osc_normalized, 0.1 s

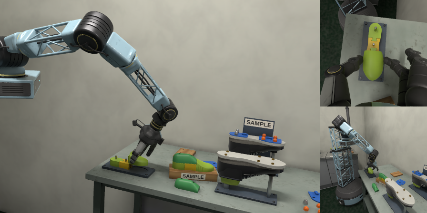R 625 -161 76, -38 29 -88, 56 83 3, 54, tips 0 -41 175, 30 95 176, 0 37 177, -30 94 176. Camera 316 -1562 629, 27 94 -21, 96 -26 7

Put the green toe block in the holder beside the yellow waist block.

[0.000, 0.000, -0.015, 0.000, 0.000, 0.000, 0.48, 0.000, 0.000, 0.000, 0.000, 0.000, 0.000, 0.000, 0.000, 0.000, 0.000, 0.000, 0.000]
